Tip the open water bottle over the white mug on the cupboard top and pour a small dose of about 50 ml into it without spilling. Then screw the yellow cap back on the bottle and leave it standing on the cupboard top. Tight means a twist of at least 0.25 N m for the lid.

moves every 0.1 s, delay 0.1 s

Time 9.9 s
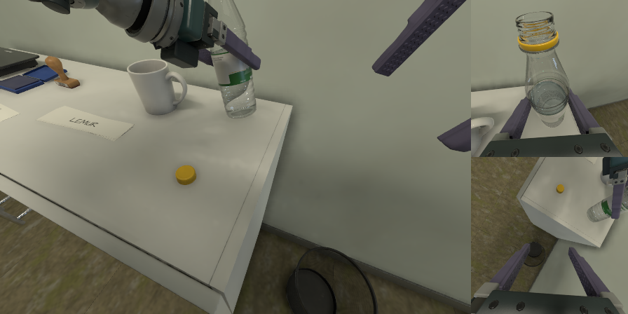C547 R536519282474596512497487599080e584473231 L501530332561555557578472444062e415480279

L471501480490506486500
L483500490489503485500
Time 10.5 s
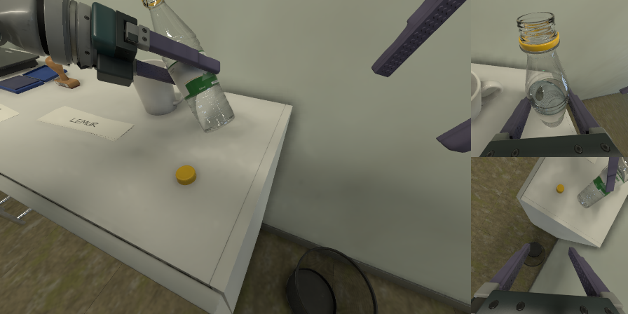C547 R536519282474596512497487599080e584473231 L488531324581543540558437449062e405474272

L497505502488500486500
L498504502488500486500
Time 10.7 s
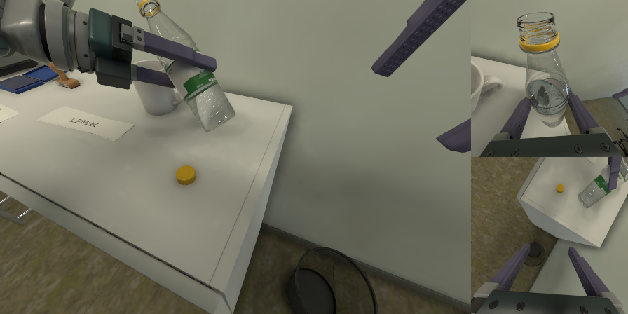C547 R536519282474596512497487599080e584473231 L488532325584539538554430454062e405475272

L498503502488500487500
L498502502490500489500
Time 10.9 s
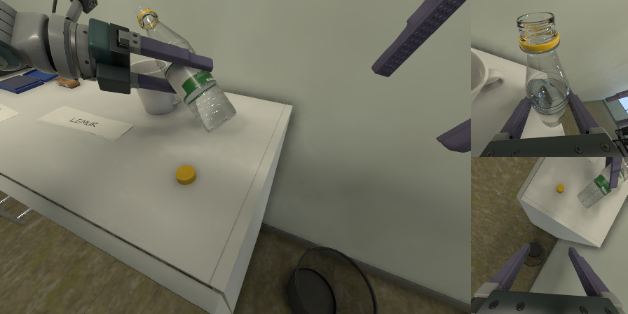C547 R536519282474596512497487599080e584473231 L487533325588534534546421459062e407475274

L498501502492500491500
hold
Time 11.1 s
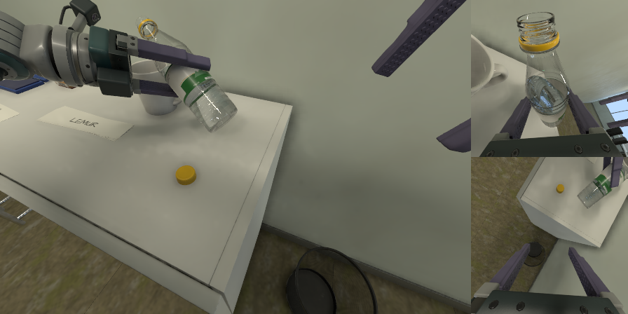C547 R536519282474596512497487599080e584473231 L487534325590529532540415466062e409477275

L499500501498500498500
hold
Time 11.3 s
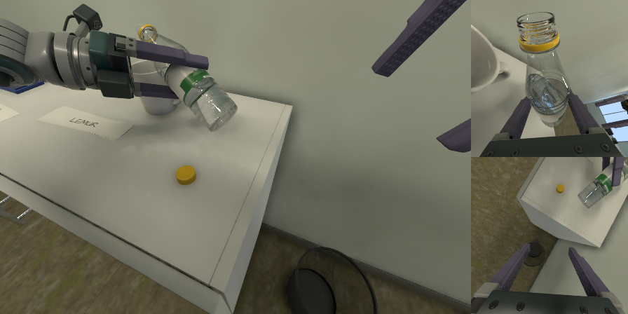C547 R536519282474596512497487599080e584473231 L487534326591526531536412469062e410478276

L500500500
hold
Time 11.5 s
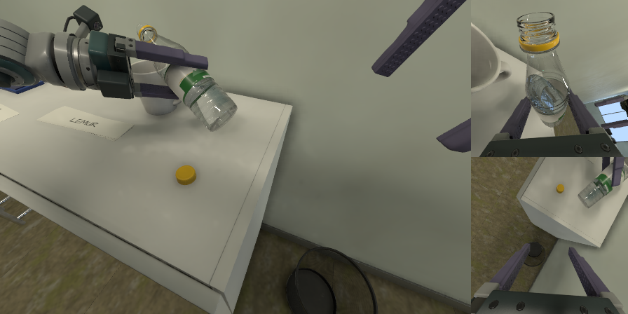C547 R536519282474596512497487599080e584473231 L486534326591526531536412469062e410478276

L500498500499500498500
L500496500496500495500
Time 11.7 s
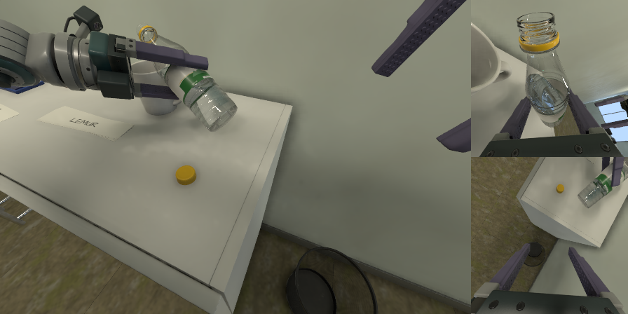C547 R536519282474596512497487599080e584473231 L487534326591526531536412469062e410478276

L501494500493500492500
L502493499492500490500
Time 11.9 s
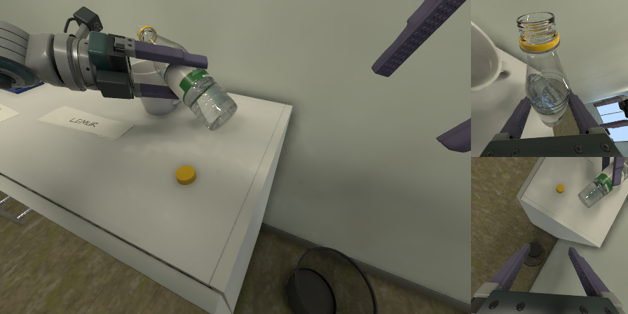C547 R536519282474596512497487599080e584473231 L486533326592525530534410471062e410478276

L502493499492500490500
L501494499491500490500
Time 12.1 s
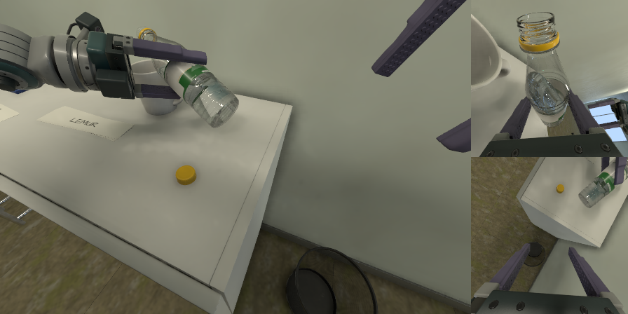C547 R536519282474596512497487599080e584473231 L487532325594519529526406477062e411479277

L502493499491500490500
L502493499491500490500
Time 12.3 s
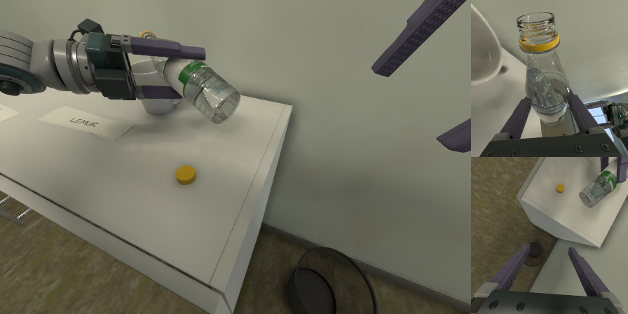C547 R536519282474596512497487599080e584473231 L487531325595516528521404481062e412480277

L501493500492499490500
L500493500493500491500
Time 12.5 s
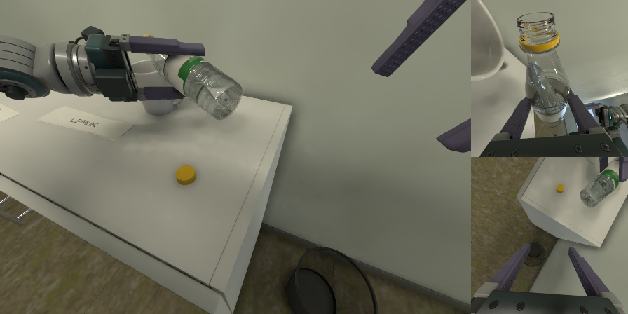C547 R536519282474596512497487599080e584473231 L488529325596510527513402489062e413482277

L500494500494500493500
L500494500496500496500
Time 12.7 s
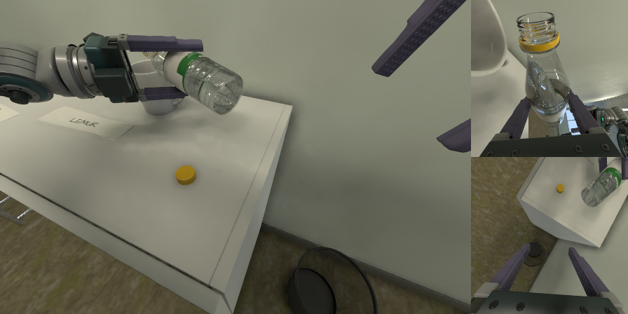C547 R536519281474596512497487599080e584473231 L487528325596505527507401493062e414482277

L500496501498500497500
hold
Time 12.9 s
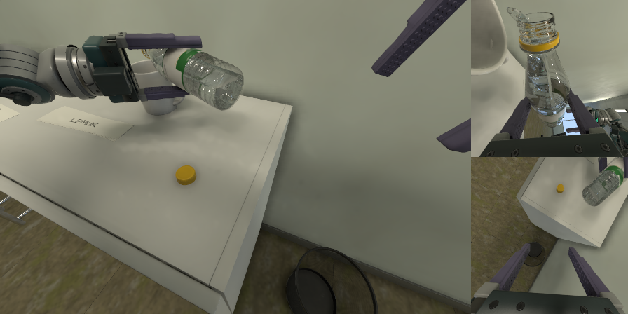C547 R536519282474596512497487599080e584473231 L488528325596504527505400495062e414482277

hold
hold
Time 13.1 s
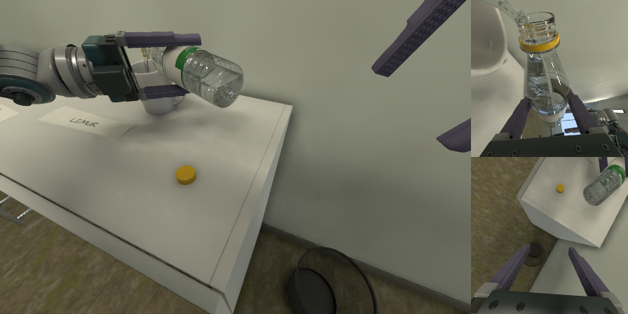C547 R536519282474596512497487599080e584473231 L487527325596503526504400496062e414483278

hold
L500499500
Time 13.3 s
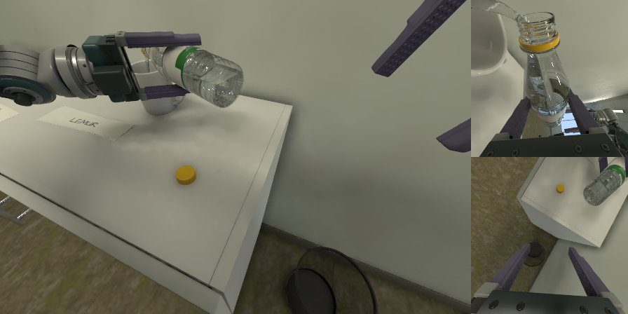C547 R536519282474596512497487599080e584473231 L487527325596503526504400496062e414483278

hold
hold
